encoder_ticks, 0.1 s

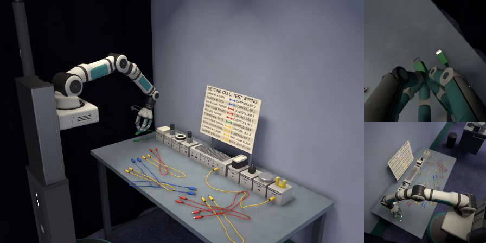R joints -18 74 60 10 68 18, 596 216 914, -40 4 -91, 91 -9 -40, 4, tips 0 -9 145, 10 -3 146, 7 8 146, -7 8 146, -10 -4 146. Torso joints 878. Base. Camera -516 -1625 1748, 59 73 -34, 78 -63 0
1846,2894,2733,2165,2817,2249,4,0,-9,145,10,-3,146,7,8,146,-7,8,146,-10,-4,146,878,0,0,2048

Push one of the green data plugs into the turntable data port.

1846,2859,2754,2163,2835,2252,0,0,-3,141,-3,1,138,-2,-3,138,2,-2,138,3,1,138,878,0,0,2048
